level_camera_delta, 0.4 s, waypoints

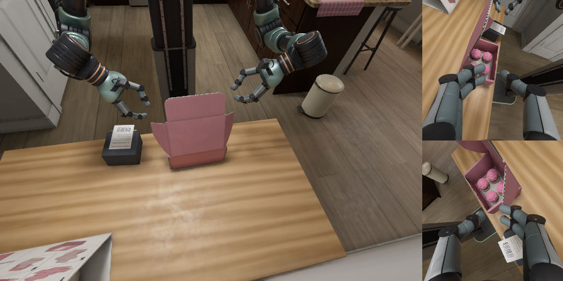R -187 494 473, 58 81 6, -30 28 -91, 24, tips 0 -21 145, 12 20 147, -12 20 147. L 117 450 526, -76 65 -7, -31 -27 91, 24, tips 0 21 146, 12 -20 146, -12 -20 147. Base. Camera 1506, 5 81 59, 100 -6 0

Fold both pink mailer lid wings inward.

R523508483510522513501t500499500i500500500m500500500 L500520502528448472501t500500499i500500500m500500500 B500500500
